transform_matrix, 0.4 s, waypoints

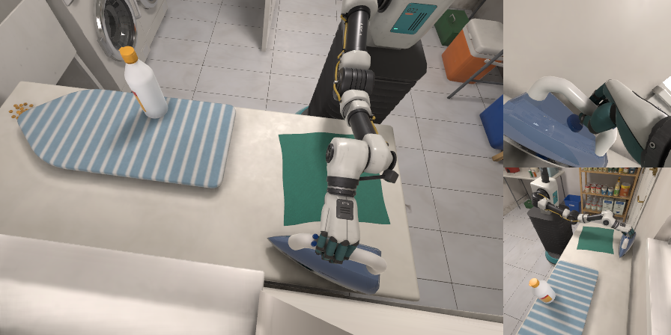R 855 -238 143, 49 0 -87, 87 0 49, 7, tips 17 35 122, 16 58 124, 4 56 123, -12 57 120, -28 60 108. Camera 943 -436 709, -44 -3 -90, -13 99 3
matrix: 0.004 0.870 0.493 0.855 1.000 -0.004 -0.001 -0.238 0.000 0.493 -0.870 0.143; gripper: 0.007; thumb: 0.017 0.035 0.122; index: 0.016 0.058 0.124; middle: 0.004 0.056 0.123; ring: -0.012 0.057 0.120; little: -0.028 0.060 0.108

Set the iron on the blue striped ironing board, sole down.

matrix: 0.058 0.868 0.494 0.844 0.998 -0.052 -0.026 -0.251 0.003 0.494 -0.869 0.202; gripper: 0.000; thumb: 0.019 0.068 0.106; index: 0.020 0.037 0.115; middle: 0.005 0.050 0.120; ring: -0.012 0.056 0.120; little: -0.028 0.059 0.108
